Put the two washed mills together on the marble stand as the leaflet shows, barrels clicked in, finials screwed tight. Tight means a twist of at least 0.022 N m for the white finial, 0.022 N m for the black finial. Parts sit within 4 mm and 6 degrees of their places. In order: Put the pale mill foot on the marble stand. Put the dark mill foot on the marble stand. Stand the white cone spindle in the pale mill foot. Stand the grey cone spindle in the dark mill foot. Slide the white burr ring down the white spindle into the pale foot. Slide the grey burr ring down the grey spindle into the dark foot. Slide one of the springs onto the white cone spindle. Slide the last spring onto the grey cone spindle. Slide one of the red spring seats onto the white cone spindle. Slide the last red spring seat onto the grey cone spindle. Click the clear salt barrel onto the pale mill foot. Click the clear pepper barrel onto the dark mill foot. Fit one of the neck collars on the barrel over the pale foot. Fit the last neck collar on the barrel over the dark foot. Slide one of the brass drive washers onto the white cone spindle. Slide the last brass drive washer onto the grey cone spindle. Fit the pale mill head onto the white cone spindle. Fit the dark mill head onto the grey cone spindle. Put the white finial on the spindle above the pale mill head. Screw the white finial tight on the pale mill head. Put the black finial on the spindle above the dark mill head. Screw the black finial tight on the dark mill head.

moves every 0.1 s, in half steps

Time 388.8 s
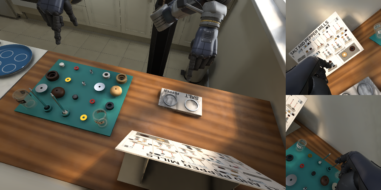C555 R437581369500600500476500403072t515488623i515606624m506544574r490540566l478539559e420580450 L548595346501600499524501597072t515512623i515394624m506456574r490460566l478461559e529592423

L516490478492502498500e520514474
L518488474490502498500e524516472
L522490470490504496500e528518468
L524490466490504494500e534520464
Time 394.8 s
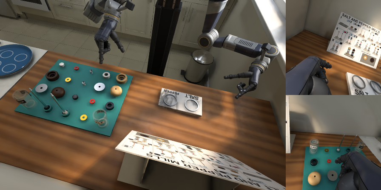C555 R475611375526592470427498431072t515488623i515606624m506544574r490540566l478539559e440609460 L613631355414550491490500599072t515512623i515394624m506456574r490460566l478461559e603624439

R536496510490508486500e520514508
R514496506494504492500e508506504
R502498504e502502500
hold
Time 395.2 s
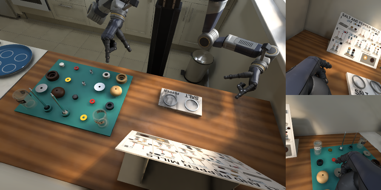C555 R480610376531588464425500434072t515488623i515606624m506544574r490540566l478539559e442611461 L613631355414550491490500599072t515512623i515394624m506456574r490460566l478461559e603624439

hold
R500500502
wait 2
R500500504
hold
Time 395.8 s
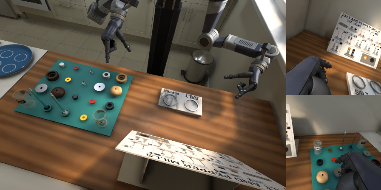C555 R480610376531588464425500434072t515488623i515606624m506544574r490540566l478539559e442611461 L613631355414550491490500599072t515512623i515394624m506456574r490460566l478461559e603624439

hold
R500518504t500502500i500499500
R500542504t500510502i500491502
R502566506t500513501i500488501e522516554
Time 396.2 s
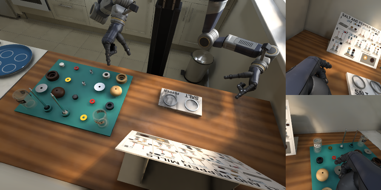C555 R480616377531588464425500434062t515494624i515599625m506544574r490540566l478539559e445613466 L613631355414550491490500599072t515512623i515394624m506456574r490460566l478461559e603624439

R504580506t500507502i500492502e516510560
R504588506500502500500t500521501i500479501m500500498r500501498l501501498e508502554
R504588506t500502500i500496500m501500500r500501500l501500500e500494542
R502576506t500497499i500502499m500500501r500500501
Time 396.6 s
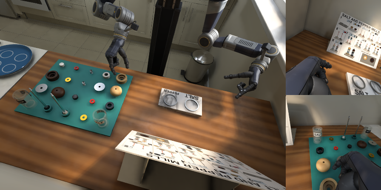C555 R481635377530588464424500435043t515507626i515586626m507543574r490541565l479539559e446613477 L613631355414550491490500599072t515512623i515394624m506456574r490460566l478461559e603624439

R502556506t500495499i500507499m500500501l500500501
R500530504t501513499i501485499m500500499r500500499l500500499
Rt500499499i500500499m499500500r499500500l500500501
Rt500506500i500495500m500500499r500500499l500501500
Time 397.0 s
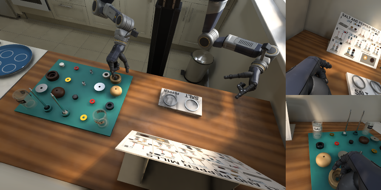C555 R481641378530588464424500435041t515508625i516584625m506543574r490540566l479539559e445612480 L613631355414550491490500599072t515512623i515394624m506456574r490460566l478461559e603624439

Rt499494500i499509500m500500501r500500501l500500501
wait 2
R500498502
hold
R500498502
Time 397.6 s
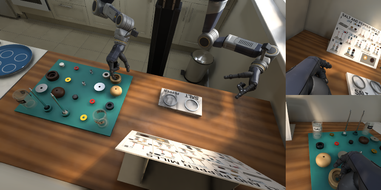C555 R481641378530588464424500435047t515504625i515590626m506543574r490540567l479539560e445612480 L613631355414550491490500599072t515512623i515394624m506456574r490460566l478461559e603624439

hold
hold
R486496500
R470494498
R464498500
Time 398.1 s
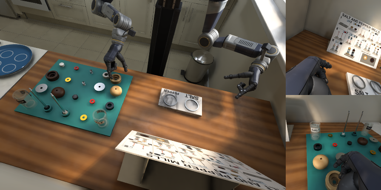C555 R478640377530588464424500435047t515504625i515590626m506543574r490540567l479539560e444612481 L613631355414550491490500599072t515512623i515394624m506456574r490460566l478461559e603624439

R466502500500502500500
R478502500
hold
hold
hold
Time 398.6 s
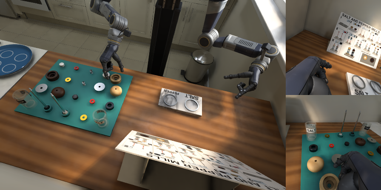C555 R473641377530588464424500436047t515504625i515590626m506543574r490540567l479539560e443610482 L613631355414550491490500599072t515512623i515394624m506456574r490460566l478461559e603624439

hold
R500514502
R500530502
R502536504
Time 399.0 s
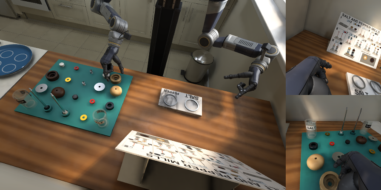C555 R473645377530588464424500436047t515504625i515590626m506543574r490540567l479539560e443610483 L613631355414550491490500599072t515512623i515394624m506456574r490460566l478461559e603624439

R500530502
R500516502500498500500
hold
R500500502500500500500
Rt500502500i500497500
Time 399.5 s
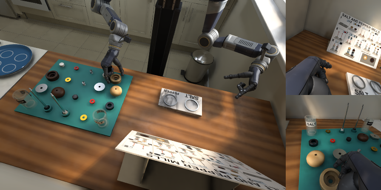C555 R473648377530588464424500435047t515504625i515590626m506543574r490540567l479539560e443610484 L613631355414550491490500599072t515512623i515394624m506456574r490460566l478461559e603624439

Rt500510500i500489500
Ri500489500
Rt500509500i500490500
Rt500497500i500499500
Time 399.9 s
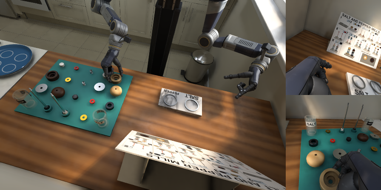C555 R473648377530588464424500435035t515511625i515580626m506543574r490540567l479539560e443610484 L613631355414550491490500599072t515512623i515394624m506456574r490460566l478461559e603624439

Rt501503499i501494499m500500499r500500499l500500499
Rt501509499i501489499m500500497r500500497l501500497
Rt501515498i502487498
Rm500500497r500500497l501500497
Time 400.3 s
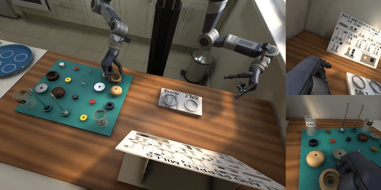C555 R473648377530588464424500435034t515511624i516578625m506544572r490540564l479539557e443610484 L613631355414550491490500599072t515512623i515394624m506456574r490460566l478461559e603624439

Rt500516498i501485498m500500497r500500497l501500497
Rm500500497r500500497
Rm500500497r500500497l500500498
Rm500500497r500500497l500500498
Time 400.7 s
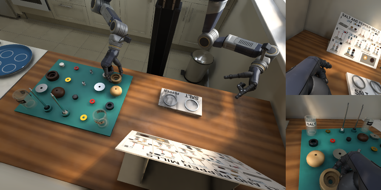C555 R473648377530588464424500435034t515512624i515579625m506544568r490540560l479539554e443610484 L613631355414550491490500599072t515512623i515394624m506456574r490460566l478461559e603624439

R500496502
R504480500t501515499m500500497r500501498l500501498
R512462496
R532452486
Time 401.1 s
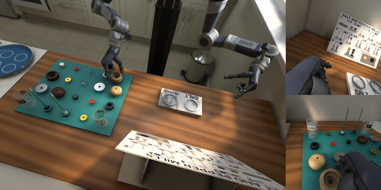C555 R475643376530588464424500435034t515512625i515578625m506544565r491541558l479540552e444611482 L613631355414550491490500599072t515512623i515394624m506456574r490460566l478461559e603624439

R554454476m500501498r499501499l500501499
R574468469e556540434
R586484463e568538433
R584494465r500501499l500501499e576532443
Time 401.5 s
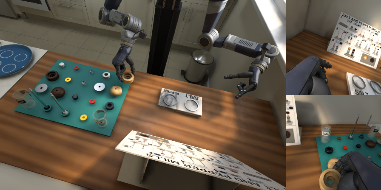C555 R491637368530589465424500435034t515512625i515578625m506545563r490541557l478541551e455619469 L613631355414550491490500599072t515512623i515394624m506456574r490460566l478461559e603624439

R576500469e568524453
R572502471e534508440
R578502469e505490418
R584498465e501478402
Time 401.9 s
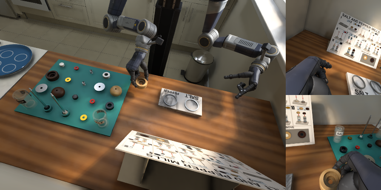C555 R508638361530589465424500435034t515512625i515578625m506545563r490542556l478542551e464621455 L613631355414550491490500599072t515512623i515394624m506456574r490460566l478461559e603624439

R588498461e513472398
R592500461e527468400
R594500463e539466406
R594498465e551466416
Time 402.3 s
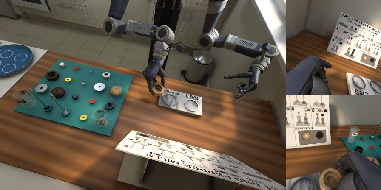C555 R528638352530589465424500436034t515512625i515578625m506545563r490542556l478542551e469614433 L613631355414550491490500599072t515512623i515394624m506456574r490460566l478461559e603624439

R594498465e561464426
R592500467e566464436
R586502471e566466448
R576504477e562470460
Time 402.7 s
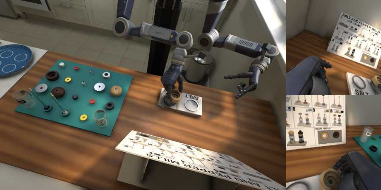C555 R548639345530589465424500435034t515512625i515578625m506545563r490542556l478542551e483606419 L613631355414550491490500599072t515512623i515394624m506456574r490460566l478461559e603624439

R558502484e550476474
R538500492e534482484
R516500498
hold
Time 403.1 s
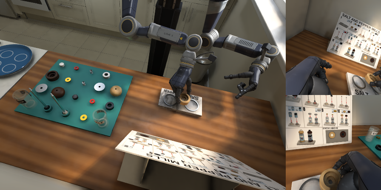C555 R555639343530589465424500435034t515512625i515578625m506545563r490542556l478542551e491602415 L613631355414550491490500599072t515512623i515394624m506456574r490460566l478461559e603624439

hold
hold
R500498502
hold
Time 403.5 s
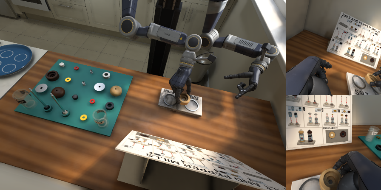C555 R555639343530589465424500435034t515512625i515578625m506545563r490542556l478542551e491602415 L613631355414550491490500599072t515512623i515394624m506456574r490460566l478461559e603624439

hold
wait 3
R496500504
hold
hold
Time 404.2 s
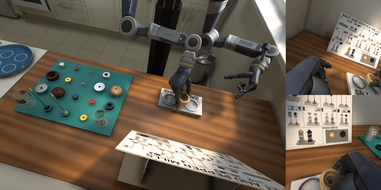C555 R555640343530589465424500435034t515512625i515578625m506545563r490542556l478542551e491602415 L613631355414550491490500599072t515512623i515394624m506456574r490460566l478461559e603624439

hold
R516498498502500496500
R534498494504500494500
R544500490506500494500
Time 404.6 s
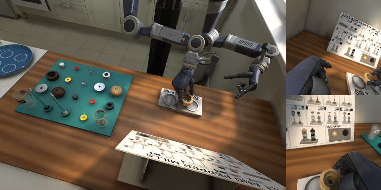C555 R560640342533588467424504435034t515512625i515578625m506545563r490542556l478542551e494601414 L613631355414550491490500599072t515512623i515394624m506456574r490460566l478461559e603624439

R546502490506500492500
R536512494506500492500
R524518496504500494500
R510518498502500496500
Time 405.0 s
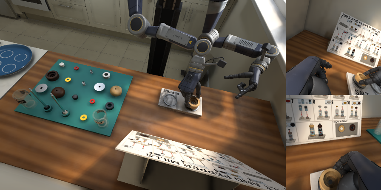C555 R567643340537588470424510436034t515512625i515578625m506545563r490542556l478542551e501598413 L613631355414550491490500599072t515512623i515394624m506456574r490460566l478461559e603624439

R500512502
R494506500
R492502498
R494500498
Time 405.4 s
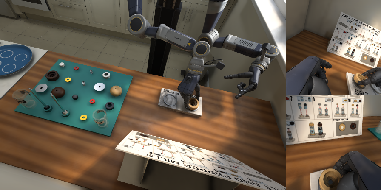C555 R567645339537588471424511436034t515512625i515578625m506545563r490542556l478542551e501598413 L613631355414550491490500599072t515512623i515394624m506456574r490460566l478461559e603624439

hold
R500500504496500504500
R502502506492500508500
R502504506490500510500
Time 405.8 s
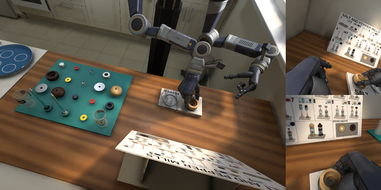C555 R567645340534588467424505435035t515512625i515578625m506545563r490542556l478542551e502598414 L613631355414550491490500599072t515512623i515394624m506456574r490460566l478461559e603624439

R502504506492500510500
R502502504494500506500
R500500502498500502500
hold
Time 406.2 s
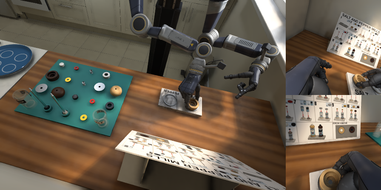C555 R567646340531588465424500435035t515512625i515578625m506545563r490542556l478542551e504598414 L613631355414550491490500599072t515512623i515394624m506456574r490460566l478461559e603624439

hold
Rt501512499i501488499r500501500
Rt500504500i500496500
Rt500499500i500501500r500499500
Rt500498500i500502500r500499500
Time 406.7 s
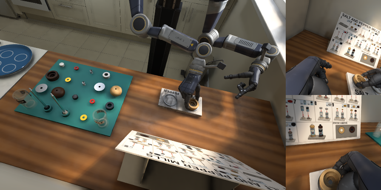C555 R567646340531588465424500435036t514511625i514579626m506545563r490542556l478542550e504598414 L613631355414550491490500599072t515512623i515394624m506456574r490460566l478461559e603624439

Rt500497500i500503500
Rt500496500i500504500
Rt500493500i500509500m500499505r500500503l501498502
Rt501495500m500498507r500499504l500498505
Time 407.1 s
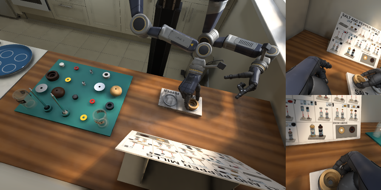C555 R567646340531588465424500435044t514506625i514585626m506544564r490542557l478541551e504598414 L613631355414550491490500599072t515512623i515394624m506456574r490460566l478461559e603624439

Rt501498500m500499507r500499507l500499504
Ri501501500m500500506l500499505
Rr500500504
Rm500501503l501500504
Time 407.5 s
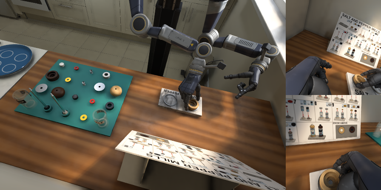C555 R567646340531588465424500435048t515504625i515590626m506543573r490541564l478539557e504598414 L613631355414550491490500599072t515512623i515394624m506456574r490460566l478461559e603624439

Rr500500502l501500502
Rm500500501
hold
Re500492494
Re496484486
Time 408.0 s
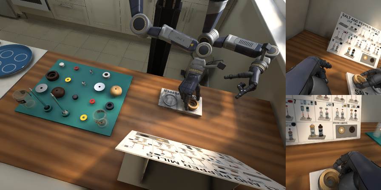C555 R567646340531588465424500435048t515504625i515590626m506544574r490541566l479539559e504598414 L613631355414550491490500599072t515512623i515394624m506456574r490460566l478461559e603624439

Re494476478
Re494472476
Re496468476
Re498468478
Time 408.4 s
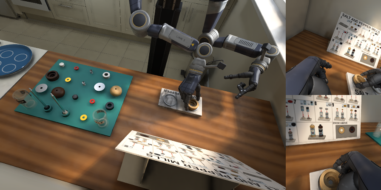C555 R567646340531588464424500435048t515504625i515590626m506543574r490541566l479539559e502592409 L613631355414550491490500599072t515512623i515394624m506456574r490460566l478461559e603624439

Re498468478
hold
hold
hold
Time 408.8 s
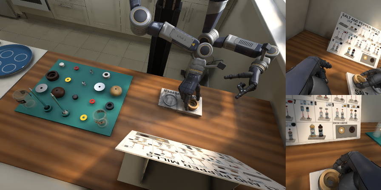C555 R567646340531588464424500435048t515504625i515590626m506543574r490541566l479539559e502588406 L613631355414550491490500599072t515512623i515394624m506456574r490460566l478461559e603624439

R488480506
R474462510e468490488
R448460514e440494488
R422470519500500502500e416508497
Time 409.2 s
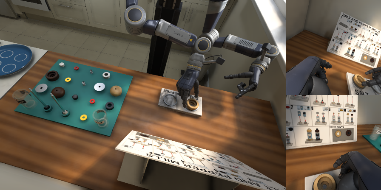C555 R562640341531588464424500435048t515504625i515590626m506543574r490541566l479539559e494587404 L613631355414550491490500599072t515512623i515394624m506456574r490460566l478461559e603624439

R404484523e402518509
R398492525e398518519
R396496525e398516527
R396496525e400514535
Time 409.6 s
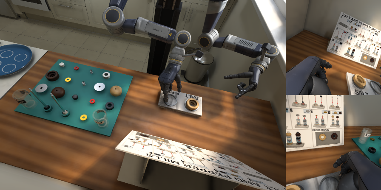C555 R540638346530588464424500435048t515504625i515590626m506543574r490541566l479539559e472591408 L613631355414550491490500599072t515512623i515394624m506456574r490460566l478461559e603624439

R396496525e404510541
R396496525e408506549
R396498525e410502555
R396498525e414498561
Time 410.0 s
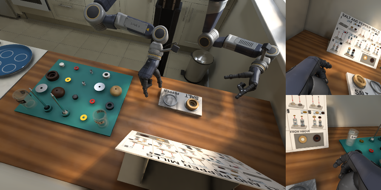C555 R517637351530588464424500435048t515504625i515590626m506543574r490541566l479539559e451592419 L613631355414550491490500599072t515512623i515394624m506456574r490460566l478461559e603624439

R394496525e416492565
R394496525e421486569
R396498525e427482575
R396496525e433478580
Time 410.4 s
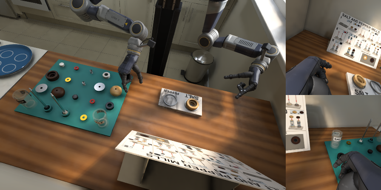C555 R497636355530588464424500435048t515504625i515590626m506543574r490541566l479539559e433590434 L613631355414550491490500599072t515512623i515394624m506456574r490460566l478461559e603624439

R394496525e437472582
R394496525e445468582
R396496523e453464582
R396498525e461460580
